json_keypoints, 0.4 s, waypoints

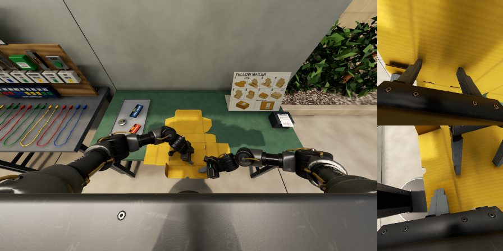R 318 -73 26, 0 61 -79, 100 0 0, 0. L 412 -20 18, -1 -37 -93, 100 -1 0, 78. Base. Head 0 56. Camera 120 2 811, 56 0 -83, 0 -100 0
{"right": {"points": [317.7, -146.7, 121.3, 307.9, -73.1, 26.5, 327.9, -73.2, 26.4]}, "left": {"points": [413.0, 24.9, 128.9, 461.0, -20.6, 17.5, 363.0, -19.3, 17.9]}, "base": [0.0, 0.0, 0.000], "head": [-0.001, 0.978]}

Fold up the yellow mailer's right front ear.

{"right": {"points": [317.1, -197.4, 192.2, 308.2, -124.8, 96.6, 328.2, -125.1, 96.6]}, "left": {"points": [413.1, 24.4, 123.7, 459.6, -21.5, 11.7, 361.7, -19.9, 13.2]}, "base": [-0.2, 0.0, 0.001]}
